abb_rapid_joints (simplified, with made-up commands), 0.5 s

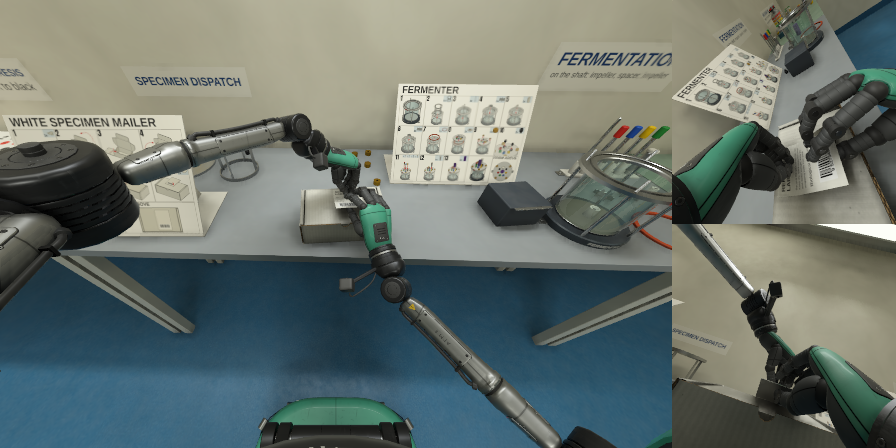R joints 10 23 -36 105 -109 -26 136, 547 -36 920, 86 40 -30, 35 -6 93, 16, tips 16 40 124, 23 70 128, 5 71 124, -13 74 122, -27 76 110. L joints 93 20 -94 63 110 -45 -32, 619 -29 911, 3 -8 -100, -40 91 -9, 0, tips 15 -44 123, 22 -53 126, 4 -50 125, -13 -51 122, -27 -53 109. Torso joints 244. Base. Head 0 40. Camera 138 0 1296, 68 0 -73, 0 -100 0
T_ROB_R: MoveAbsJ [9.8,22.7,-35.7,105.0,-108.8,-25.5,136.4], v10, fine, tool0;
T_ROB_R: g_MoveTo 15.7;
T_ROB_R: Set_thumb [15.9,40.0,124.4];
T_ROB_R: Set_index [23.4,70.2,128.1];
T_ROB_R: Set_middle [4.6,71.2,124.5];
T_ROB_R: Set_ring [-12.5,73.9,121.5];
T_ROB_R: Set_little [-27.0,75.7,109.6];
T_ROB_L: MoveAbsJ [92.7,19.7,-94.3,63.5,110.0,-45.2,-32.5], v10, fine, tool0;
T_ROB_L: g_MoveTo 0.0;
T_ROB_L: Set_thumb [15.0,-44.1,123.0];
T_ROB_L: Set_index [21.9,-53.5,125.6];
T_ROB_L: Set_middle [4.2,-49.7,124.8];
T_ROB_L: Set_ring [-12.5,-51.2,121.7];
T_ROB_L: Set_little [-27.3,-52.8,109.2];
Set_torso [244.1];
Set_base [0.0,0.0,0.0];
Set_head [0.0,40.0];

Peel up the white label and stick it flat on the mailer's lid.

T_ROB_R: MoveAbsJ [9.7,22.7,-35.6,105.2,-108.7,-25.5,136.2], v10, fine, tool0;
T_ROB_R: g_MoveTo 15.1;
T_ROB_R: Set_thumb [15.9,40.1,124.4];
T_ROB_R: Set_index [23.5,70.3,128.1];
T_ROB_R: Set_middle [4.6,71.4,124.5];
T_ROB_R: Set_ring [-12.5,74.1,121.6];
T_ROB_R: Set_little [-27.0,75.9,109.6];
T_ROB_L: MoveAbsJ [92.7,19.8,-94.3,63.5,110.0,-45.2,-32.5], v10, fine, tool0;
T_ROB_L: Set_thumb [14.8,-44.6,122.8];
T_ROB_L: Set_index [20.7,-50.8,124.7];
T_ROB_L: Set_middle [4.2,-49.6,124.7];
T_ROB_L: Set_little [-27.4,-53.5,109.2];
